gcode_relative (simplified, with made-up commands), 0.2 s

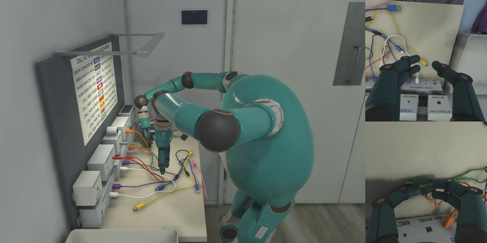R 488 -257 10, -14 35 -93, -35 86 37, 18, tips 0 -18 129, 12 17 130, -12 17 130. L 363 238 182, 4 0 -100, 1 100 0, 23, tips 0 20 145, 12 -20 146, -12 -19 147. Base. Camera 284 1058 682, 1 -93 -38, -100 -1 -1

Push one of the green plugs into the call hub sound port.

T1 G91 G1 X-10.2 Y1.8 Z-0.1 A0.0 B0.0 C0.0 S18.5
T2 G91 G1 X0.0 Y0.0 Z0.0 A0.0 B0.0 C0.0 S23.1
